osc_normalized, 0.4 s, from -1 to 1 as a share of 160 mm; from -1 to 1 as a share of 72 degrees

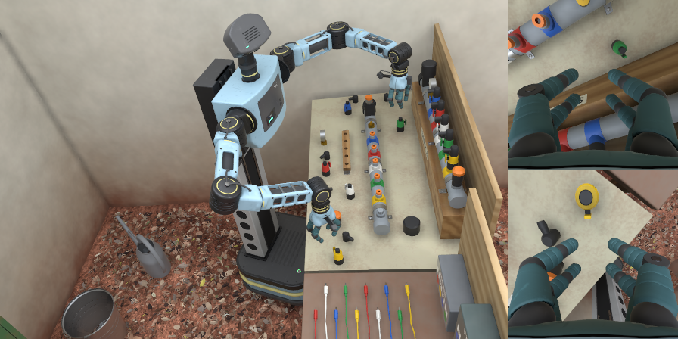R 398 -313 97, 0 0 -100, -66 -75 0, 34, tips 19 -25 131, 19 25 131, -19 25 131, -19 -25 131. L 517 330 214, 0 0 -100, 15 99 0, 34, tips 19 25 131, 19 -26 131, -19 -25 131, -19 25 131. Base. Camera 828 -1234 1380, -43 61 -67, 89 41 -20

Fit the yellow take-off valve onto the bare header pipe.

[0.178, -0.123, 0.066, 0.000, 0.001, 0.008, 0.38, 0.000, 0.000, 0.000, 0.000, 0.000, 0.000, 0.000, 0.000, 0.000, 0.000, 0.000, 0.000, 0.000, 0.000, 0.000, 0.000, 0.000, 0.000, 0.38, 0.000, 0.000, 0.000, 0.000, 0.000, 0.000, 0.000, 0.000, 0.000, 0.000, 0.000, 0.000, 0.000, 0.000, 0.000]
